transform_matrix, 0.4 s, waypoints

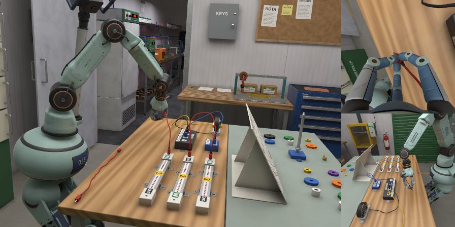R 327 357 107, -21 44 -87, 52 -71 -48, 5, tips 0 -7 144, 11 3 146, -12 3 145. Base. Camera 754 -1245 561, -21 95 -25, 97 23 5
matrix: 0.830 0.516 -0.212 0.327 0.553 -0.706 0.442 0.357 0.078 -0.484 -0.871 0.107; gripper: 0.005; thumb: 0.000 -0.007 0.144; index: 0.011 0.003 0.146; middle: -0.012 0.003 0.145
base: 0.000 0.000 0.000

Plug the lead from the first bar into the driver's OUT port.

matrix: 0.701 0.711 0.049 0.356 0.703 -0.702 0.115 0.279 0.116 -0.046 -0.992 0.125; gripper: 0.000; thumb: 0.000 0.000 0.140; index: -0.009 -0.004 0.134; middle: 0.008 -0.004 0.133
